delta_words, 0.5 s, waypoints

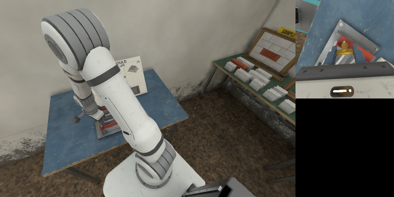R -294 655 370, 0 100 -1, -88 0 47, 42. Base. Head -40 50. Camera 772, 0 76 65, 100 0 0

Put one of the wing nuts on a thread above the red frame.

R down 7 close 10 B500500500 E501500
